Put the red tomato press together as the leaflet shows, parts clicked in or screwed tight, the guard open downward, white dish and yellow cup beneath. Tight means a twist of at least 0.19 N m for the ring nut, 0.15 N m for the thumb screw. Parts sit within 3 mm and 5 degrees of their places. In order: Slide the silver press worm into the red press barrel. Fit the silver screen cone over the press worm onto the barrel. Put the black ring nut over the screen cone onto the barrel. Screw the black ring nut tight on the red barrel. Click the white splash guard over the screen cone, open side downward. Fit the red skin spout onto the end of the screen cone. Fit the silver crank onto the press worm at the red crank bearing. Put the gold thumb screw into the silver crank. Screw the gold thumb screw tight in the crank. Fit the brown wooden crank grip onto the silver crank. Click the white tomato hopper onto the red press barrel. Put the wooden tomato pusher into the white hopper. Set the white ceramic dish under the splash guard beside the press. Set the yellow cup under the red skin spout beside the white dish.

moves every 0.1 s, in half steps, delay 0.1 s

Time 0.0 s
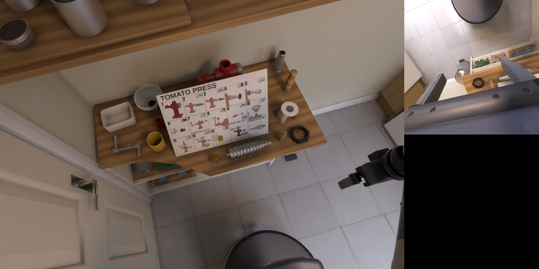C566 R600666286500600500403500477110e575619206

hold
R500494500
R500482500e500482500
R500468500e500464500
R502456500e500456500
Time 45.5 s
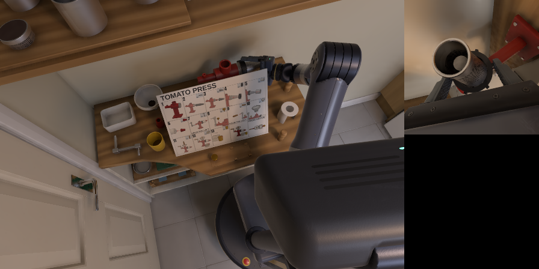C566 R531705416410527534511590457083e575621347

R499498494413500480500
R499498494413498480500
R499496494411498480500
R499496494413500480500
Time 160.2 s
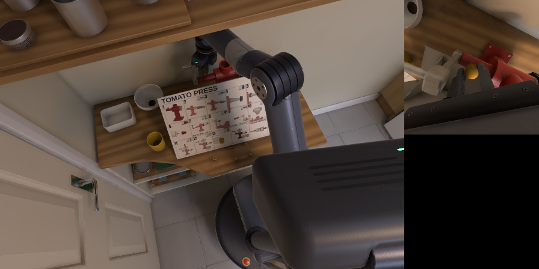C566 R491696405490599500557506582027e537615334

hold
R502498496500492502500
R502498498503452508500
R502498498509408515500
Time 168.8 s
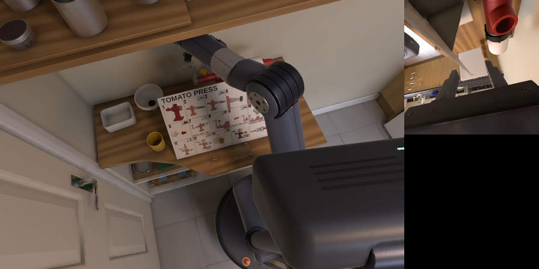C566 R522671389568573507484505599054e534610323

R585514409513500485500
R578544419509498493500
R571570426504496496500
R564584436502496500500
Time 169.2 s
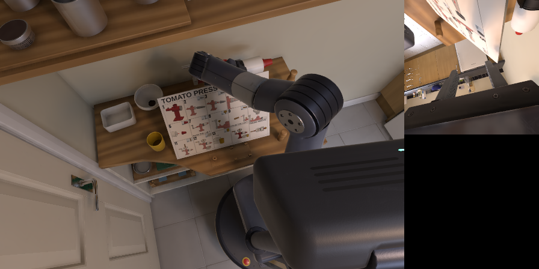C566 R537675373574565514484498599054e545602308

R560594441500496502500
R555598445498494504500
R551600448497494506500
R549602450495494508500
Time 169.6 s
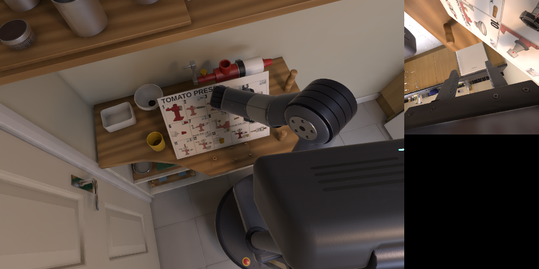C566 R552698358573566518479497598054e549600303

R549604450493494509500
R545596452495494510500
R527556468497496506500
R509518487498498504500
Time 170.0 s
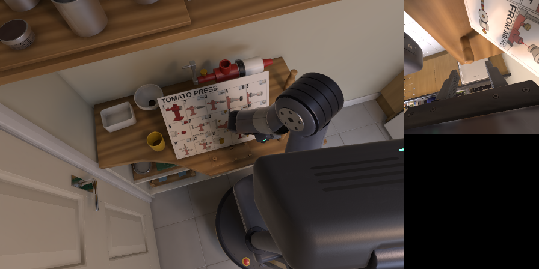C566 R562719348569570518475499597054e546602308

hold
hold
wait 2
R502500502
R502502504
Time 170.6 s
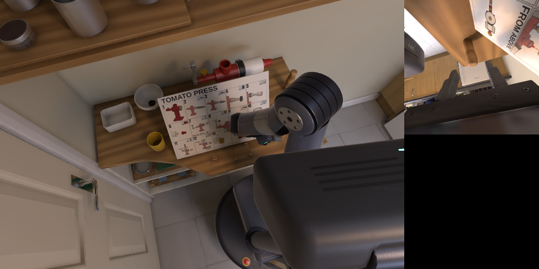C566 R562720347568571518475499597054e546602309

hold
hold
hold
R520518504
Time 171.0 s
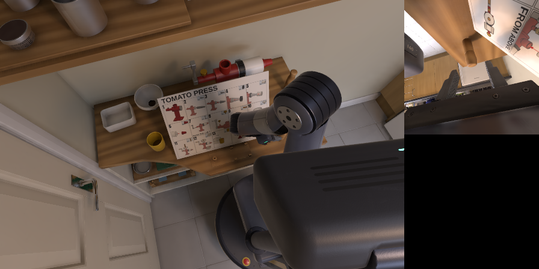C566 R562720348568571518475499597054e545602310

R537536507500500498500
R545542508
R541538508
R532530507
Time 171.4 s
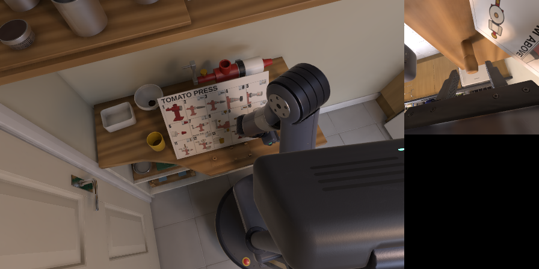C566 R568727349569571518475500597054e543605317

R522520506
R512510501
hold
hold
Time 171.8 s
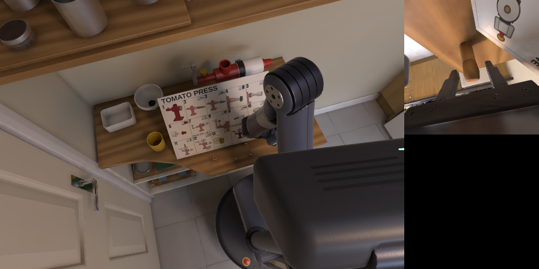C566 R573732351568571518475500597054e543608324

R502500500500502500460
R502500500500502500460
R502500500500500500460
R500500500500500500460
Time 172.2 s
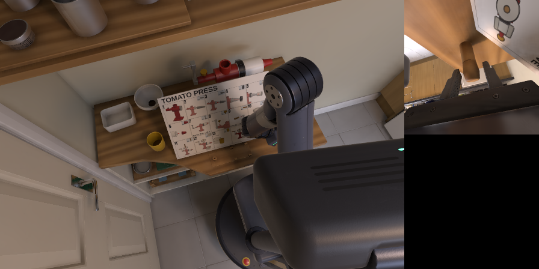C566 R573732351569571517476500597045e542608324

R500500500500500500464
hold
R502496498
R502478498
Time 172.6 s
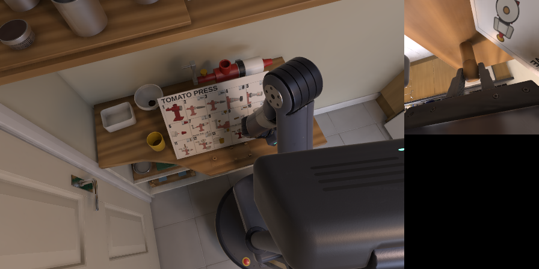C566 R573732351569570518475500597028e542608324

R502462498
R502472498
R502490500
hold
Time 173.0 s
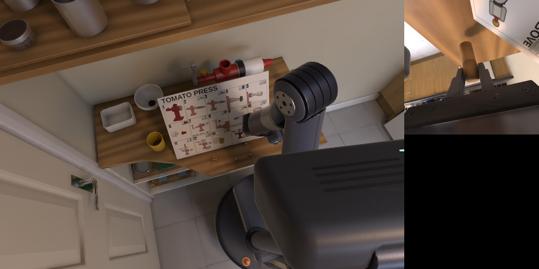C566 R573726350569571518475500597028e546604318

hold
R473472510489482489500
R444442521478462478500
R431432526474456474500
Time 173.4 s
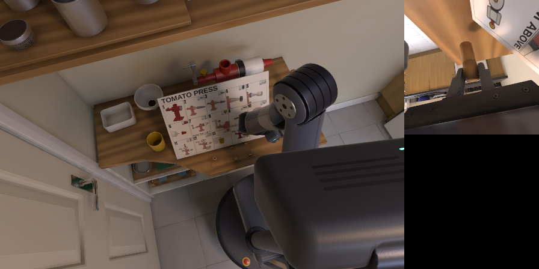C566 R569722352571568521466507594028e546604316

R429430528472458471500
R425430527472458471500
R423432527472458471500
R419430527472458471500
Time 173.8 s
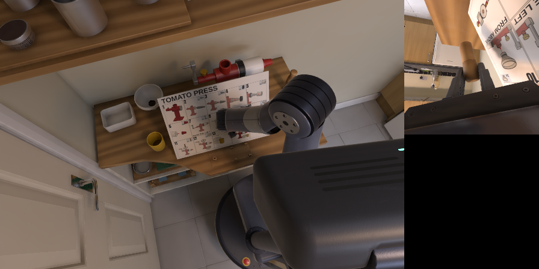C566 R555708357575559530445531578028e543602308

R413428526471458469500
R411428526471460469500
R407430526473460469500
R405430526473460469500
